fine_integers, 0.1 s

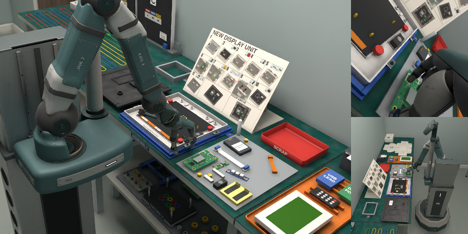R 137 393 59, 19 1 -98, -3 100 0, 37, tips 15 11 124, 15 82 125, 7 44 74. Base. Camera 1007 -358 900, -66 53 -53, 61 79 4
13727,39317,5948,-436,29527,75,3697,1535,1093,12396,1530,8196,12527,663,4384,7434,0,0,0

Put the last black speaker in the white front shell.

13917,39319,5908,-451,29574,83,3677,1535,1059,12397,1535,8180,12527,664,4386,7446,3532,0,-1
